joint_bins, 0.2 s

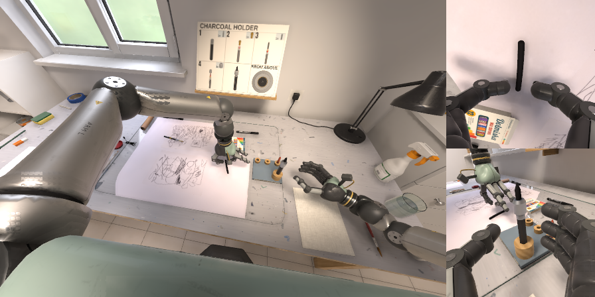R joints 51 82 -107 107 35 36 155, 473 -262 131, 55 83 -5, 83 -55 -2, 49, tips 0 -34 145, 23 33 147, 0 33 147, -23 33 147. L joints 93 16 -111 87 -67 4 86, 544 49 47, 1 -6 -100, -25 97 -6, 22, tips 0 21 129, 23 -103 129, 0 -19 130, -23 -103 129. Torso joints 690. Base. Camera 131 8 652, 63 9 -77, 13 -99 0

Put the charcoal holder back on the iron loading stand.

128 128 128 128 128 128 128 100 128 128 128 128 128 128 128 128 128 128 128 128 124 127 127 127 131 124 128 44 128 128 128 128 128 128 128 128 128 128 128 128 128 128 128 128
